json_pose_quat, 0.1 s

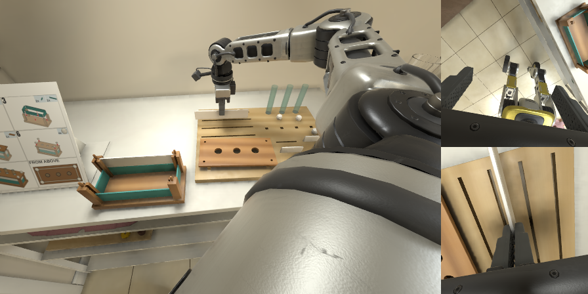R 440 -470 935, 0 0 -100, 69 -72 0, 4. L 365 171 1254, 0 0 -100, 0 -100 0, 110. Base. Head -49 48. Camera 91 -60 1333, 44 -51 -74, -76 -65 0
{"right": {"position": [0.440, -0.470, 0.935], "rotation": [0.002, 0.928, 0.373, -0.002], "gripper": 0.004}, "left": {"position": [0.365, 0.171, 1.254], "rotation": [0.000, 1.000, 0.001, 0.000], "gripper": 0.110}, "base": [0.000, 0.000, 0.000], "head": [-0.858, 0.840]}

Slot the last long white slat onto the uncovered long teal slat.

{"right": {"position": [0.435, -0.416, 0.953], "rotation": [0.000, 0.926, 0.377, -0.001], "gripper": 0.000}}
